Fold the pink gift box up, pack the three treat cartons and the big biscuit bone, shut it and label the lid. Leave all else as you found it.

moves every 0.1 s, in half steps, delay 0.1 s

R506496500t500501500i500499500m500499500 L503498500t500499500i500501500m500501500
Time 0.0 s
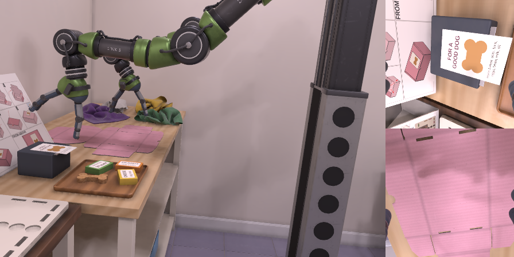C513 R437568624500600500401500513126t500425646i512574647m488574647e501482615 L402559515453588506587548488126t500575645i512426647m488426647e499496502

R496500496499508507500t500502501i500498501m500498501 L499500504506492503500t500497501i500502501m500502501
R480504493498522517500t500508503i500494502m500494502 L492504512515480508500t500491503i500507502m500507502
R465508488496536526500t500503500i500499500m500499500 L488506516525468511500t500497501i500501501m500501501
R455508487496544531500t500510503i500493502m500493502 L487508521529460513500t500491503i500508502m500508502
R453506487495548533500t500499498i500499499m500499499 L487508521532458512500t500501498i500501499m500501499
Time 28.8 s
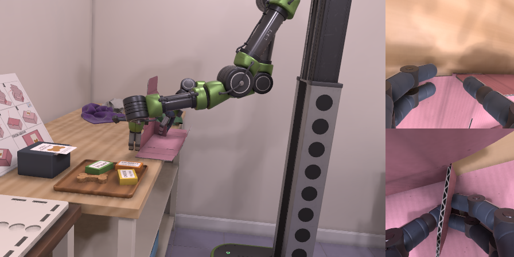C513 R471595652461592502525508597000t500492644i512508645m488503643e581532678 L453590578493587548496451587029t500523645i512478647m488478647e536523556

L565510532483496522500t500504500i500496500m500496500
L572504522479494532500t500505500i500496500m500496500
L571502523478494534500t500506500i500496500
L563500535478492534500t500507500i500495500m500495500
L553500545480492531500t500506500
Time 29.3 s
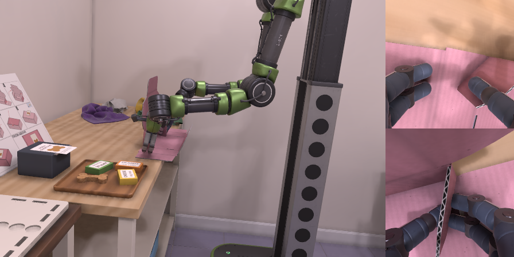C513 R471595653461592502525508597000t500491644i512508645m488503643e581532678 L465592584478590537499462593041t500530645i512472647m488472647e557530563

L542498562482488526500t500508500i500495500m500495500
L528498576481484521500t500508500i500496500m500496500
L509502589478480521500t500512501i500495500m500495500
R500532503 L488502591477478525500t500512501i500497500m500497500
L467500581475478534500t500512500i500496500m500496500
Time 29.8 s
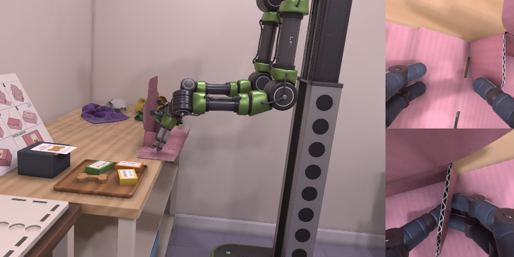C513 R471595652461592502525508597000t500492644i512508645m488503643e581532677 L471591595459589521495475597053t500536645i512466647m488466647e578532568

L454496566475480537500t500509500i500497500
L463496542482486529500
L479496524t500502500
L512494511495500506500t500499500
L540488506493508499500t500499500
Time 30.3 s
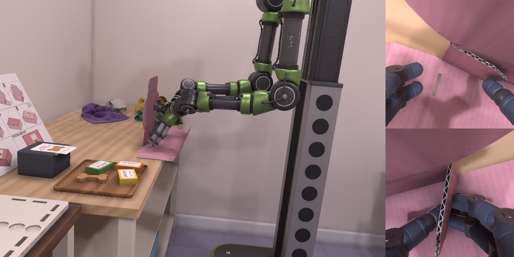C513 R471595652461592502525508597000t500491644i512508645m488503643e581532678 L466590605442581505488486598065t500545645i512463647m488463647e582532566

L559464497488518492500t500495500
R500530503 L566440489481528488500i500501500m500501500
R500520503 L564418474474540487500t500495500
R500506503 L567414461467552486500t500498500i500503500m500503500
R500494503 L585432442461562489500t500492499i500508499m500508499
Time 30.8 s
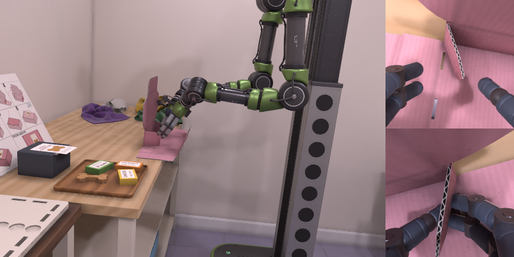C513 R471595653461592502525508597000t500491644i512508645m488503644e581532678 L477580604446584505504497600059t500540645i512463647m488463647e589531564

R500484503 L607456426456570492500t500498500i500502500m500502500
R501484501m500484492 L623476417456576495500t500494499i500504499m500504499
L629490417456576495500t500502500i500496500m500496500
R503506500 L604520427460572496500
R503524500 L572552438464562498500t500504501i500495501m500495501
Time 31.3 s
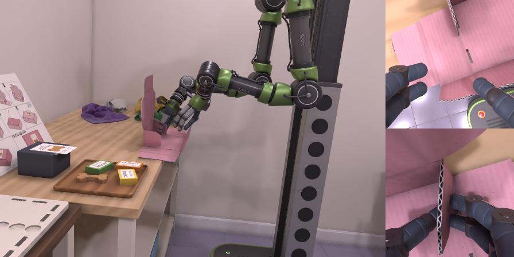C513 R471593653463593502524507597000t500491644i512506646m488504644e581532678 L498573589451587504549524584051t500535645i512467646m488467646e600529565

R500536500 L536574454472552499500
R500538500 L517576467477540498500i500498500m500498500
R501534501 L505556480486526498500t500501500
L501532490
hold
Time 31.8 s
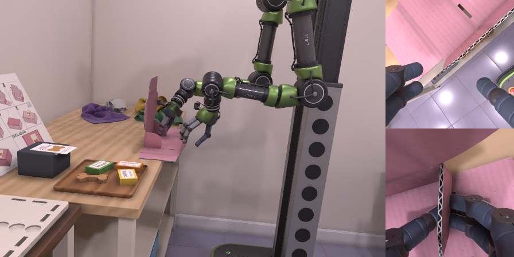C513 R471595653461592502524508597000t500491644i512506645m488503644e581532677 L505585581453588504572536560059t500539645i512463647m488463647e604528567

hold
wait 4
L494502500
L490502502
hold
hold
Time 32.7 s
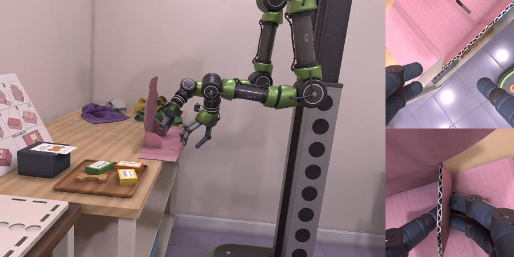C513 R471595653461592502524508597000t500491644i512506645m488503644e581532677 L505586581453588504572536559059t500539645i512463646m488463647e603528567

hold
L496502502
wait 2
L473512497500498500500
L449520494500496500500
R501532501 L424524491504494498500
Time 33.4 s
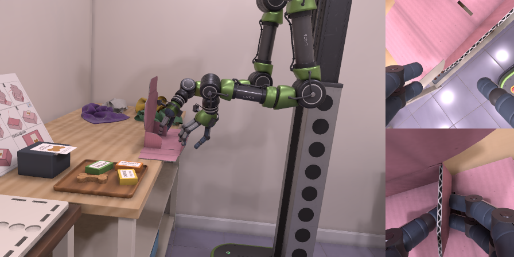C513 R471595653461592502524508597000t500491644i512506645m488503644e581532677 L503586581453588504572536559059t500539645i512463646m488463647e602529567

L413522492511492494500
L409514496523486489500
L411506503534480483500
L423504514544470478500
L436504523547460472500
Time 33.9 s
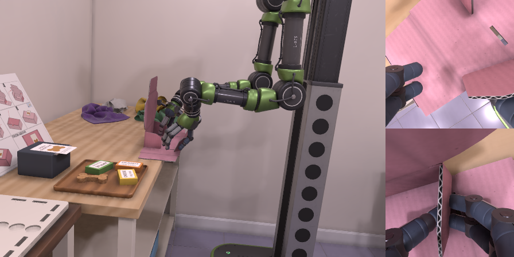C513 R471595653461592502524508597000t500491644i512506645m488503643e581532677 L487590580458590512568523569060t500540645i512463646m488463647e585532568

L455506538544450469500t500499500
L471506550536444465500
L495506563524440465500t500499500
L515506570511436464500
L535508572497436468500
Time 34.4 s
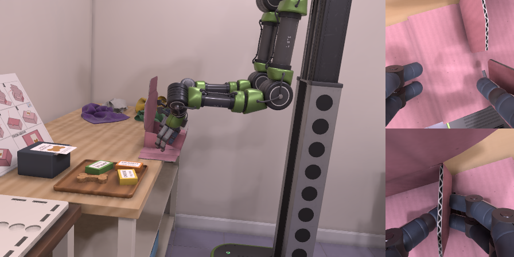C513 R471595653461592502524508597000t500491644i512506645m488503643e581532678 L481591589472593522541491591059t500538645i512463646m488463647e574532567

L550510570487438470500
Rm500485494 L560514562480444474500
L561514552481452480500
L546512536485468487500
L522504520491484495500
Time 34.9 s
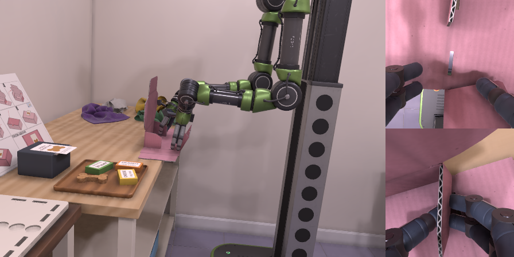C513 R471595653461592502524508597000t500491644i512506645m488503643e581532677 L492593601484599504502497600058t500538645i512463646m488463647e583532566

L495484512496496504500
L475460510501504511500
L464434508507508517500t500496500i500503500m500503500
L460416502515508516500t500490498i500507499m500507499
L461416489525506511500t500482496i500514498m500514498
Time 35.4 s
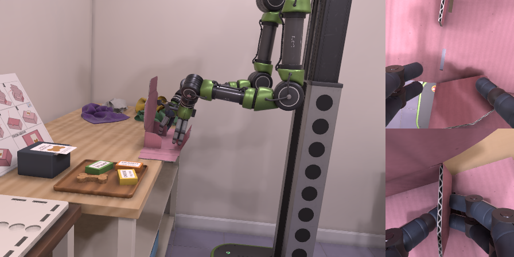C513 R471595653461592502524508597000t500491644i512506645m488503644e581532677 L490587603480598503500497600055t500536645i512464646m488464647e585532565

L461426478532504507500t500480495i500516497m500516497
L450448466536504508500t500482495i500516497m500516497
L435468455537504509500t500491499i500510499m500510499
L425484449537506512500t500512505i500494503m500494503
L418490445536506514500t500513505i500493503m500493503
